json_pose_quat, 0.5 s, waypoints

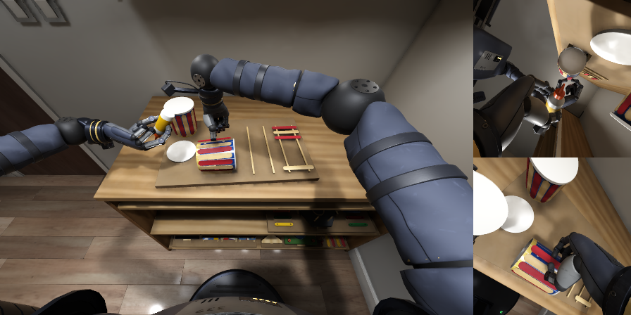R 535 82 117, -48 -12 -87, 87 9 -49, 5, tips 18 33 106, 18 60 108, 6 45 62, -10 42 56, -22 42 51. L 522 226 193, 64 -75 15, 67 64 38, 29, tips 15 -23 125, 24 -67 125, 6 -69 126, -10 -43 55, -22 -42 50. Base. Head 1 50. Camera 127 2 520, 64 1 -77, 2 -100 0
{"right": {"position": [0.535, 0.082, 0.117], "rotation": [0.143, -0.642, -0.723, 0.210], "gripper": 0.005, "thumb": [0.018, 0.033, 0.106], "index": [0.018, 0.060, 0.108], "middle": [0.006, 0.045, 0.062], "ring": [-0.010, 0.042, 0.056], "little": [-0.022, 0.042, 0.051]}, "left": {"position": [0.522, 0.226, 0.193], "rotation": [0.736, 0.384, 0.528, -0.179], "gripper": 0.029, "thumb": [0.015, -0.023, 0.125], "index": [0.024, -0.067, 0.125], "middle": [0.006, -0.069, 0.126], "ring": [-0.010, -0.043, 0.055], "little": [-0.022, -0.042, 0.050]}, "base": [0.000, 0.000, 0.000], "head": [0.022, 0.873]}

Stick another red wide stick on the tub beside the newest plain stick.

{"right": {"position": [0.530, 0.080, 0.109], "rotation": [0.155, -0.630, -0.730, 0.214], "gripper": 0.000, "thumb": [0.018, 0.037, 0.104], "index": [0.019, 0.056, 0.106], "middle": [0.006, 0.045, 0.063], "ring": [-0.010, 0.043, 0.056]}, "left": {"gripper": 0.014, "thumb": [0.016, -0.033, 0.123], "index": [0.023, -0.062, 0.124], "middle": [0.006, -0.064, 0.125]}, "head": [0.020, 0.872]}
